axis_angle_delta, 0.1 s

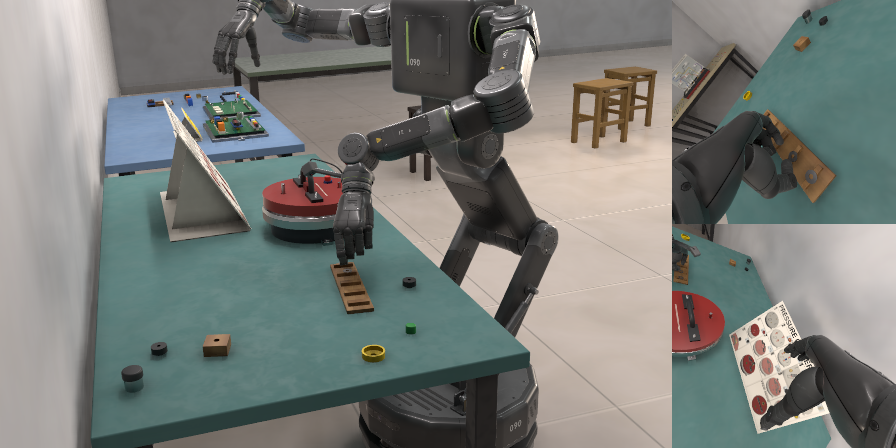R 394 -346 358, 0 0 -100, 94 34 0, 96, tips 15 -12 123, 21 106 124, 4 106 125, -13 107 122, -28 104 102. L 543 258 37, 0 1 -100, -74 -67 0, 14, tips 17 -27 107, 17 -67 108, 6 -43 74, -10 -41 66, -21 -39 60. Base. Camera 1365 1342 609, -56 -76 -34, -79 61 -5

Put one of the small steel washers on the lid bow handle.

right position: 0.0 0.0 0.0; rotation: -0.39 -0.92 0.01 0.1; thumb: 0.0 0.0 0.0; index: 0.0 0.0 0.0; middle: 0.0 0.0 0.0; ring: 0.0 0.0 0.0; little: 0.0 0.0 0.0
left position: -0.1 0.1 -1.8; rotation: -0.69 -0.57 -0.44 0.1; gripper: 1.4; thumb: 0.0 0.0 0.0; index: -0.1 0.0 0.0; middle: 0.0 0.0 0.1; ring: 0.0 0.0 0.0; little: 0.1 0.0 0.0
base: 0.0 0.0 0.0
